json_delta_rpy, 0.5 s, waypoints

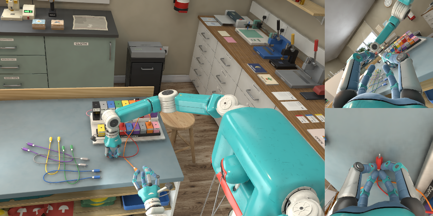R 495 -438 14, -9 5 -99, -79 -61 4, 7, tips 0 -14 122, 14 0 121, 0 7 119, -8 0 119. L 416 -153 184, 7 -96 26, -100 -8 0, 30, tips 0 21 123, 21 0 123, 0 -21 123, -22 0 123. Base. Camera 672 727 1123, -26 -78 -56, -96 23 12

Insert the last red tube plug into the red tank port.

{"right": {"position": {"x": -1.1, "y": 1.7, "z": 36.4}, "rotation": {"roll": 0.2, "pitch": -0.1, "yaw": 2.8}, "grip": 0.00, "thumb": {"thumb_x": 0.0, "thumb_y": 4.5, "thumb_z": -1.5}, "index": {"index_x": -5.9, "index_y": 0.0, "index_z": -2.2}, "middle": {"middle_x": 0.0, "middle_y": 0.6, "middle_z": 0.6}, "ring": {"ring_x": -0.4, "ring_y": 0.0, "ring_z": 0.6}}, "left": {"position": {"x": 0.0, "y": -0.1, "z": -0.1}, "thumb": {"thumb_x": 0.0, "thumb_y": 0.1, "thumb_z": 0.0}, "index": {"index_x": 0.1, "index_y": 0.0, "index_z": 0.0}, "middle": {"middle_x": 0.0, "middle_y": -0.1, "middle_z": 0.0}, "ring": {"ring_x": -0.1, "ring_y": 0.0, "ring_z": 0.0}}, "base": {"forward": 0.2, "left": 0.0, "turn_left": 0.0}}
